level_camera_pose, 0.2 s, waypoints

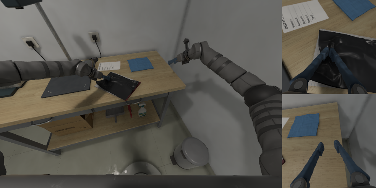R 251 402 703, -28 67 69, 93 0 37, 36. L -267 495 615, 32 75 58, 88 0 -48, 2. Camera 525, 0 74 67, 100 0 0
R563601426472567569593500537036 L433624404532575558588500452002

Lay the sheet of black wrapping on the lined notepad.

L433626404532575558588500452005
